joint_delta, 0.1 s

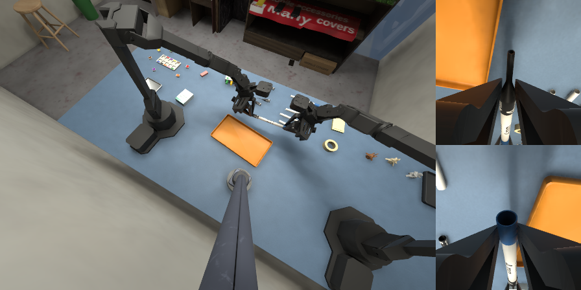R joints 54 14 101 27 46 -59, 289 -49 99, -4 48 -87, -99 -12 -1, 13. L joints 51 3 119 33 36 -56, 272 104 94, 2 -54 -84, 99 10 -4, 10. Camera -113 30 642, 30 20 -93, 54 -84 0

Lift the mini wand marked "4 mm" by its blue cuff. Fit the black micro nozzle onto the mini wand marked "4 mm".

R498500500500500500496 L502500501497492523496
